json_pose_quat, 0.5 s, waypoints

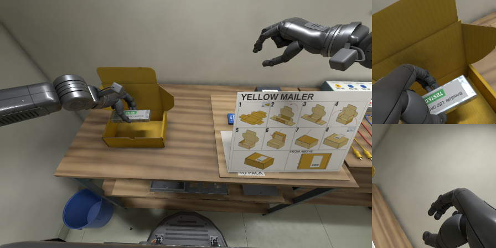R 503 -201 1182, 44 37 -82, 63 52 58, 30, tips 15 25 125, 24 69 125, 6 70 125, -10 40 66, -21 39 59. L 470 227 960, -2 -26 -97, -100 -1 3, 43, tips 14 -16 124, 23 -73 125, 6 -73 125, -10 -42 56, -22 -42 51. Base. Head 2 50. Camera 79 2 1403, 62 2 -79, 3 -100 0
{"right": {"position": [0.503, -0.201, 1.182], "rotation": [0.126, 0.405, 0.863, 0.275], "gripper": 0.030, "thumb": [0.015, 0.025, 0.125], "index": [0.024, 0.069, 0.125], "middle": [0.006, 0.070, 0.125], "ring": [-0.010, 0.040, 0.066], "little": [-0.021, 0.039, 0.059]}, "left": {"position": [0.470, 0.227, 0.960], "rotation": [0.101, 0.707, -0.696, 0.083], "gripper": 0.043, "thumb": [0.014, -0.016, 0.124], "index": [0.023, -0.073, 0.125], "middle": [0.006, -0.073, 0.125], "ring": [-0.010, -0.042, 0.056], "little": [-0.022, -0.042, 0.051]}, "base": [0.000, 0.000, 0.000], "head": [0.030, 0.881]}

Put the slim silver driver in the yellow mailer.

{"right": {"position": [0.504, -0.201, 1.182], "index": [0.024, 0.069, 0.126], "ring": [-0.010, 0.041, 0.066]}, "left": {"position": [0.481, 0.228, 0.863], "rotation": [0.102, 0.706, -0.696, 0.082], "gripper": 0.028, "thumb": [0.016, -0.036, 0.120], "index": [0.022, -0.063, 0.123], "middle": [0.006, -0.063, 0.122], "little": [-0.021, -0.041, 0.051]}}
